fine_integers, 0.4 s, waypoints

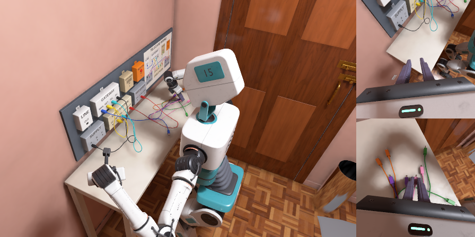R 396 -480 35, -25 -43 -87, -86 50 0, 12. L 330 419 234, 38 -45 -81, -77 -64 0, 31. Base. Camera -147 877 1117, 29 -70 -66, -90 -43 6
39567,-47996,3497,13283,-23173,3589,1185,32996,41895,23362,25021,-11705,8117,3082,0,0,0

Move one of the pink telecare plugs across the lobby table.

43397,-48867,6184,15953,-21707,4276,0,32996,41903,23355,25021,-11704,8117,3082,0,0,0
